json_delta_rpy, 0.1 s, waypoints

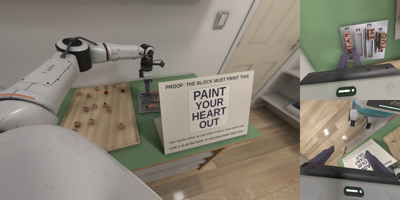R 343 -146 377, 0 0 -100, 0 100 0, 128. L 578 362 39, 1 0 -100, -75 -66 -1, 19. Base. Head 34 43. Camera 139 46 464, 61 41 -68, 56 -83 0

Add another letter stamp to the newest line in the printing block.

{"right": {"position": {"x": 0.0, "y": 0.2, "z": 0.0}}, "left": {"position": {"x": -0.1, "y": -0.2, "z": -0.2}, "rotation": {"roll": 0.1, "pitch": -0.1, "yaw": 0.0}, "grip": 0.24}, "head": {"pan": -0.2, "tilt": 0.0}}
